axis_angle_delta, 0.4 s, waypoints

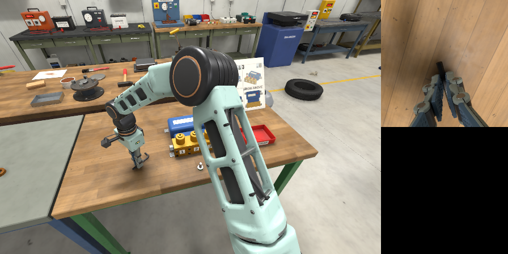R 458 341 900, -1 0 -100, 66 75 -1, 8. Base. Camera 4 132 1486, 76 -2 -65, -3 -100 0

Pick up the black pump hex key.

position: 1.8 -3.6 6.4; rotation: 0.05 0.55 -0.83 21.3; gripper: 0.0
base: 0.0 0.0 0.0
